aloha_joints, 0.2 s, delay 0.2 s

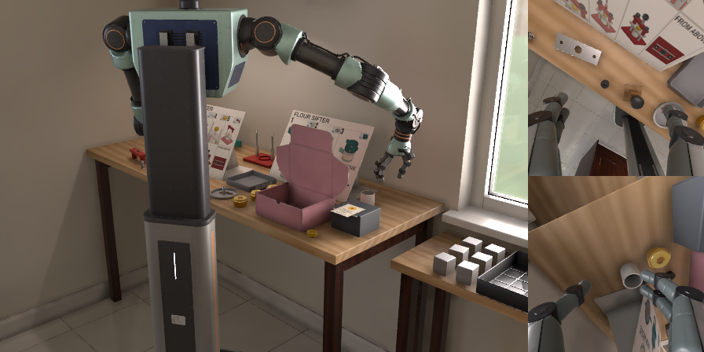R joints -20 68 71 91 -61 -156, 349 -611 129, 14 21 -97, -63 77 8, 68, tips 0 -43 146, 12 41 147, -12 41 147. L joints 13 -5 101 -5 -114 89, 475 209 188, 0 0 -100, 0 -100 0, 126, tips 0 75 145, 12 -74 147, -12 -74 147. Torso joints 930. Base. Camera -1635 -665 796, 92 24 -32, 25 -97 -1
[0.222, -0.084, 1.762, -0.088, -1.983, 1.554, 1.00, 0.000, 0.075, 0.145, 0.012, -0.074, 0.147, -0.012, -0.074, 0.147, -0.346, 1.180, 1.236, 1.596, -1.066, -2.718, 0.54, 0.000, -0.043, 0.146, 0.012, 0.041, 0.147, -0.012, 0.041, 0.147, 0.930, 0.000, 0.000, 0.000]

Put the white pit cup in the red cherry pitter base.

[0.206, -0.077, 1.790, -0.079, -1.990, 1.554, 1.00, 0.000, 0.075, 0.145, 0.012, -0.074, 0.147, -0.012, -0.074, 0.147, -0.404, 1.217, 1.267, 1.644, -1.022, -2.709, 0.54, 0.000, -0.043, 0.146, 0.012, 0.042, 0.147, -0.012, 0.042, 0.147, 0.930, 0.036, -0.022, 0.037]
